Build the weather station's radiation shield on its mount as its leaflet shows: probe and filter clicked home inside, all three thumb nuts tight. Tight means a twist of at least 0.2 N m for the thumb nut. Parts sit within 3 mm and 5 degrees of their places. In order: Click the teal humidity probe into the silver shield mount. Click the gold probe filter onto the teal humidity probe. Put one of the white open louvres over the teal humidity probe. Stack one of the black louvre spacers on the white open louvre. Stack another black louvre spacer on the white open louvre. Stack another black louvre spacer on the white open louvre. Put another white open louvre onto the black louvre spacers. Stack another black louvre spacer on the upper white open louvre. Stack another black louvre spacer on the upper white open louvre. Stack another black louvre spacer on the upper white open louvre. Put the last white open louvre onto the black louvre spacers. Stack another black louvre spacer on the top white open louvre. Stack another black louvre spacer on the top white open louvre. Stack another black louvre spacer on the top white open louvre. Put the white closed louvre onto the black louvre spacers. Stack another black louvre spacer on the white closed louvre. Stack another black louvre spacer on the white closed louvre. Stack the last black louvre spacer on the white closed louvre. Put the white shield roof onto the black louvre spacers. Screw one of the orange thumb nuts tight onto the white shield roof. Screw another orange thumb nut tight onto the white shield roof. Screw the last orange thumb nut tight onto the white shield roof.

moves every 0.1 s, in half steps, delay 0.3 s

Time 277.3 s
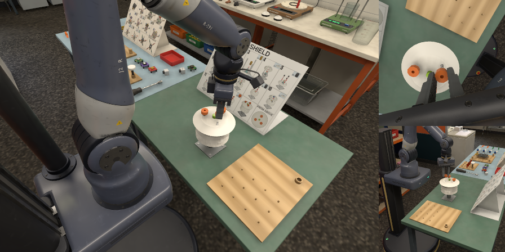C546 R525611370500600500483500401022e473497334

R499514499
R500514497
hold
R499504499
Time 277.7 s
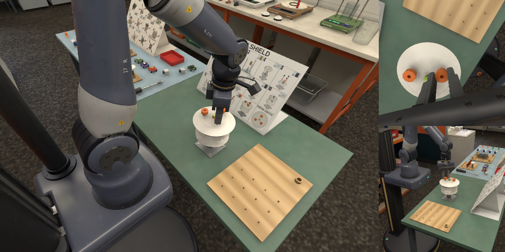C546 R525616370500600500483500401022e476498336

hold
hold
R499504499500544500500
R499504499500588500500
R499504499500604500500
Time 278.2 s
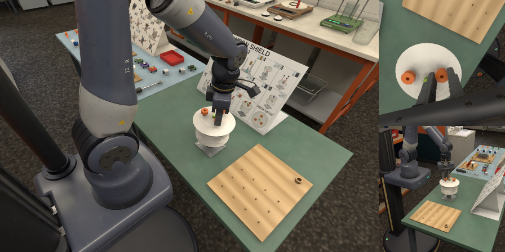C546 R525617370501600500483500401022e477499336

R499504499500608500500
R500504500501606501500
R500504500501606501500
R500504500500608500500
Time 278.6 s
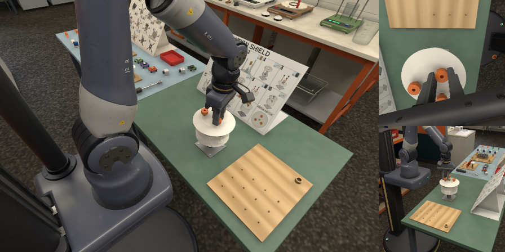C546 R525617370501600500437501423022e477499336

R500504500500608500500
R500504500500606500500
R500504500500606500500
R500504500500608500500
